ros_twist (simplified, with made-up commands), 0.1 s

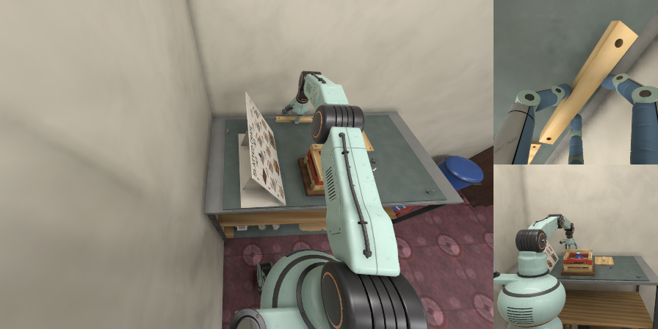R 746 -86 73, 20 -1 -98, 98 -6 20, 54, tips 0 -16 147, 38 23 147, -38 23 147. Base. Camera 38 206 737, 54 -3 -84, -5 -100 0

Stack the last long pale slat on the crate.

twist: {linear: {x: -0.148, y: -0.034, z: 0.206}, angular: {x: 0.00, y: 0.01, z: 0.05}}
gripper: {position: 0.039}
thumb: {thumb_x: 0.000, thumb_y: 0.000, thumb_z: 0.000}
index: {index_x: 0.000, index_y: 0.000, index_z: 0.000}
middle: {middle_x: 0.000, middle_y: 0.000, middle_z: 0.000}
cmd_vel: {linear: {x: 0.000, y: 0.000}, angular: {z: 0.00}}
